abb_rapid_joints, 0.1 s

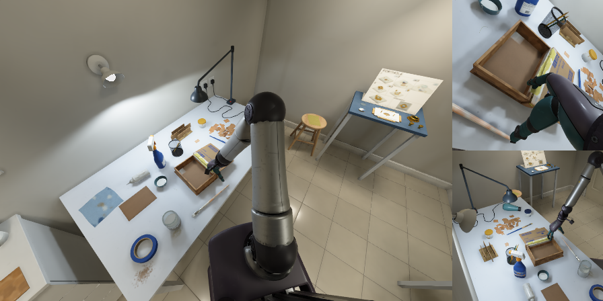R joints 6 46 16 112 -131 -2 101, 493 98 80, -17 -12 -98, 81 54 -21, 96, tips 15 -13 123, 24 105 124, 6 107 126, -10 40 66, -22 39 59. Torso joints 726. Base. Camera 18 138 849, 64 -14 -76, -21 -98 0
MoveAbsJ [6.1,46.4,15.7,111.7,-131.4,-1.6,100.5], vmax, fine, tool0;
g_MoveTo 96.0;
Set_thumb [14.8,-12.6,122.9];
Set_index [23.8,105.3,124.5];
Set_middle [5.8,106.6,125.7];
Set_ring [-9.6,39.9,65.8];
Set_little [-21.5,39.0,59.5];
Set_torso [726.2];
Set_base [0.0,0.0,0.0];

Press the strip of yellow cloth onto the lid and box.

MoveAbsJ [7.3,47.9,17.1,111.4,-131.4,-0.3,99.6], vmax, fine, tool0;
Set_thumb [14.8,-12.6,123.1];
Set_index [23.8,105.8,124.5];
Set_middle [5.8,106.4,125.8];
Set_ring [-9.6,40.1,65.8];
Set_little [-21.4,39.0,59.6];
